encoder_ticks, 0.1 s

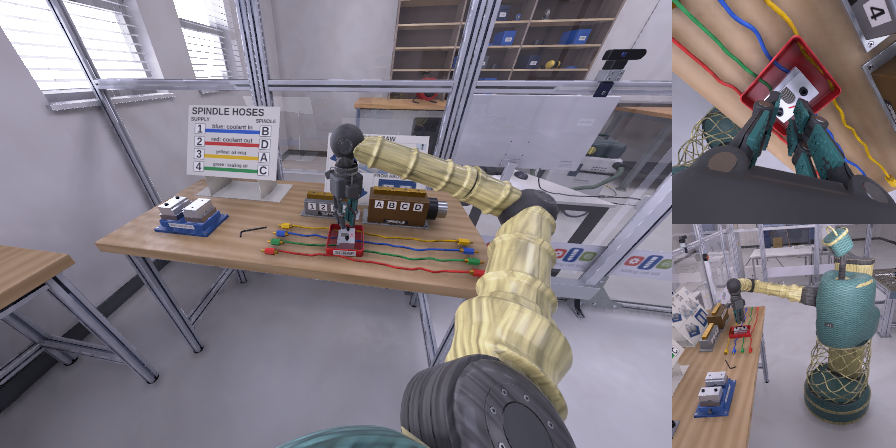R joints 110 84 91 121 103 107 -122, 532 -474 105, -1 0 -100, -32 -95 0, 20. Torso joints 414. Base. Head -42 34. Camera 116 -60 481, 62 -55 -56, -67 -74 0
3295,3003,3086,3428,3220,3263,661,20,414,0,0,2048,1570,2435

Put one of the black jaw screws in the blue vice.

3290,3015,3078,3447,3215,3251,666,20,414,0,0,2048,1570,2434
